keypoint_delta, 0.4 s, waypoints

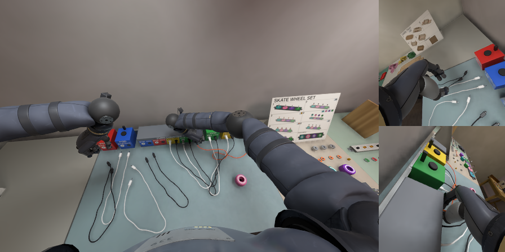R 44 634 420, 8 100 3, 99 -8 -11, 5, tips 10 38 123, 24 57 126, 6 58 126, -10 42 56, -22 42 51. L -342 436 254, -1 100 5, 96 0 29, 24, tips 15 -27 124, 23 -66 125, 6 -67 125, -10 -40 66, -21 -39 60. Base. Head -7 50. Camera 680, 0 77 64, 100 0 0

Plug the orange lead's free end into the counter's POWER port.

R499499505491502501511500499t505491501i500508499m501507499r500498505l501498507 L500500500505500502496500499t500500500i500500500m500500500r499500500l500501500 B500500500
